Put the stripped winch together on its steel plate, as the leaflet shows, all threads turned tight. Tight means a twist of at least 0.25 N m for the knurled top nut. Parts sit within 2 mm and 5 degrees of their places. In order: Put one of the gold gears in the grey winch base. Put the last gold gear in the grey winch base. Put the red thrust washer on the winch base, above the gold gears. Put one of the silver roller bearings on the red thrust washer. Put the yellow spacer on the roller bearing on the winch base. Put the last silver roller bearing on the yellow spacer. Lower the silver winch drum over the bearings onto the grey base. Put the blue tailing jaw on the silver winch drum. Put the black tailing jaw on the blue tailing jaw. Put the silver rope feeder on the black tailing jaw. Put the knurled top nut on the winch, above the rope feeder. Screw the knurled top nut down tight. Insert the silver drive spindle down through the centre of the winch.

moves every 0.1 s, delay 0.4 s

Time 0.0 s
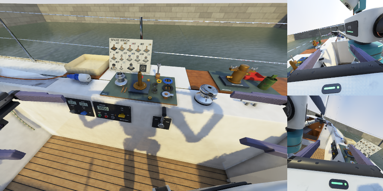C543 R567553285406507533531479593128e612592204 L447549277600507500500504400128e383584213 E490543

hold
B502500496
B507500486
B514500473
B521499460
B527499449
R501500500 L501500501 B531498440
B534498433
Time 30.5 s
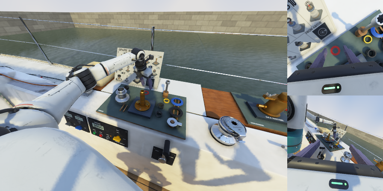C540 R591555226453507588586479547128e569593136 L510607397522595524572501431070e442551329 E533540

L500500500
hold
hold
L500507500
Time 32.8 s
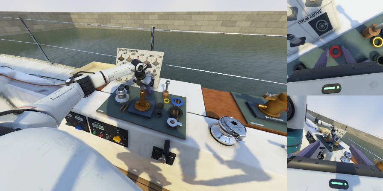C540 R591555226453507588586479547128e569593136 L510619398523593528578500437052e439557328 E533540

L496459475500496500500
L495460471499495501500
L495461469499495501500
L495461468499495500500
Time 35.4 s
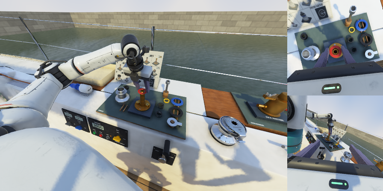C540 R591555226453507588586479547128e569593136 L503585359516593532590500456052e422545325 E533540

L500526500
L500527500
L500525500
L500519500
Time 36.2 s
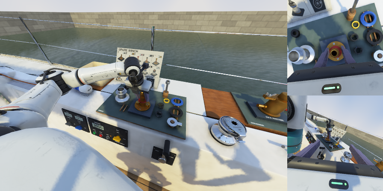C540 R591555226453507588586479547128e569593136 L503604359516593532590500456052e419551323 E533540

hold
L500500500500500501513
hold
L500500500
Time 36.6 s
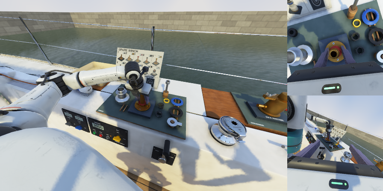C540 R591555226453507588586479547128e569593136 L503607359516593532590500456052e419552323 E533540

hold
hold
hold
hold
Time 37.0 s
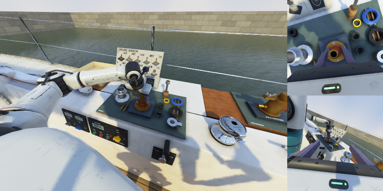C540 R591555226453507588586479547128e569593136 L503607359515593532590501456052e420552323 E533540

hold
L497495494
L494490487500501500500
L491488475500504500500
L489490464499508500500
L492494456499513500500
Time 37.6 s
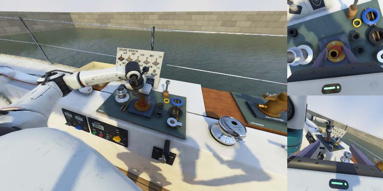C540 R591555226453507588586479547128e569593136 L503607359515593532590501456065e420552323 E533540

L498497453499516500500
L507500458499515501500
L517502468499514501493e513500507
L529504481499513501500
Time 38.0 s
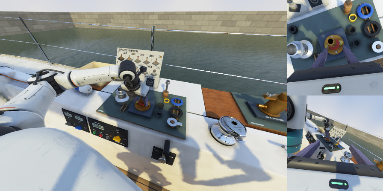C540 R591555226453507588586479547128e569593136 L500603348517593531587500450065e414550320 E533540

L537504494499513500500
L541506508499515500500
L541507518499516500500
L536508523500515500500
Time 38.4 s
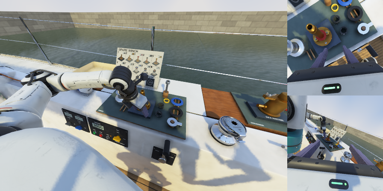C540 R591555226453507588586479547128e570593136 L501602332523594527575501434065e413549320 E533540

L530508524500514499500
L519508519500509499500
L510508513501504500500
L504505506
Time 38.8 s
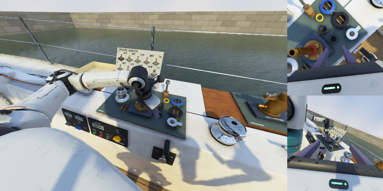C540 R591554226453507588586479547128e570593136 L520605332527594519556500417058e427553326 E533540

L501502502
L500500500500500499500
hold
hold
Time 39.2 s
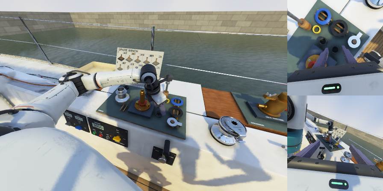C540 R591554226453507588586479547128e569593136 L529609340529595514543500410058e435555327 E533540

hold
L500506500
L500513499
L500517499
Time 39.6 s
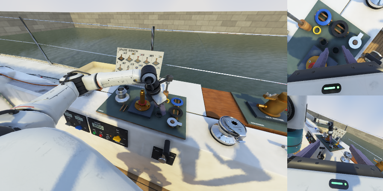C540 R591555226453507588586479547128e569593136 L529609341530594515543500410058e434555327 E533540

L500518500
L500515500
L501510500
L500505500
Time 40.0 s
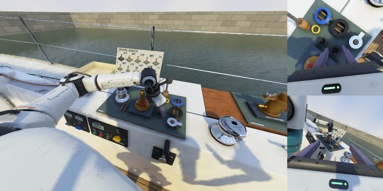C540 R591555226453507588586479547128e569593136 L529613340530594514543500410058e434556327 E533540

hold
hold
L500499500500500500478
hold
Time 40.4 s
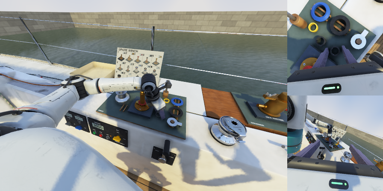C540 R591554226453507588586479547128e569593136 L529618340530594515543500410058e434559326 E533540

hold
hold
hold
hold
L500500500500500500494
